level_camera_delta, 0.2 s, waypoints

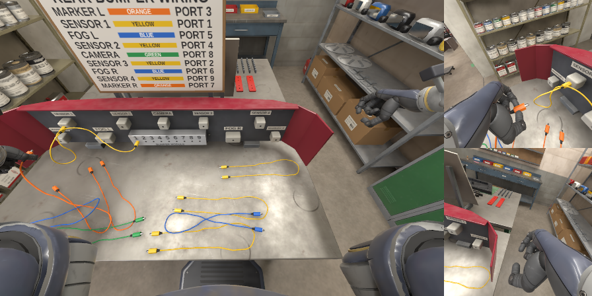R 437 334 381, -37 93 6, 16 0 99, 14, tips 17 26 106, 17 68 107, 6 43 74, -10 41 65, -21 40 59. L -626 421 284, 1 91 41, 100 0 -2, 2, tips 19 -34 106, 18 -57 107, 6 -45 62, -10 -43 56, -22 -42 51. Base. Head 0 52. Camera 1434, 0 79 61, 100 0 0

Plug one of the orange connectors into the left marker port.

R500500501500500500501t500500500i500500500m500501499r500500499l500500499 L503490499501507499498t501490496i502510495m500499499r499499499l500500499 B500500500 E499500
